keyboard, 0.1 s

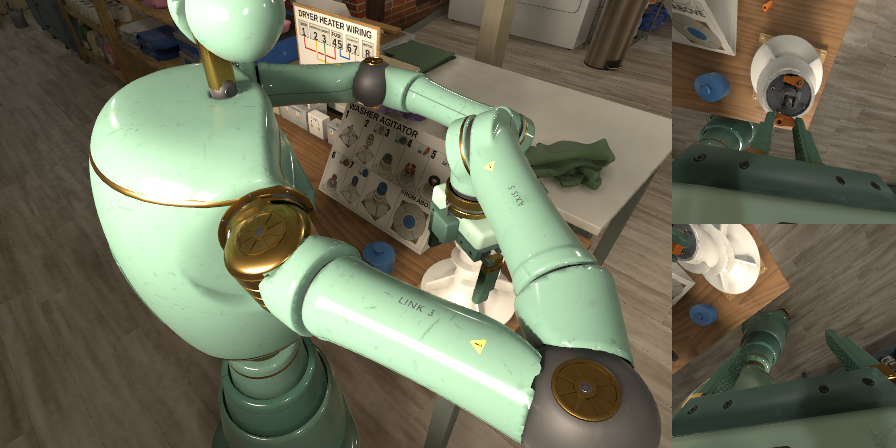R 158 481 414, 0 100 0, 36 0 -93, 110. L 263 588 612, -1 100 0, 68 1 -74, 26. Base. Camera 850, -3 68 73, 100 5 0

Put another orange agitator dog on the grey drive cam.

L> f1 x26
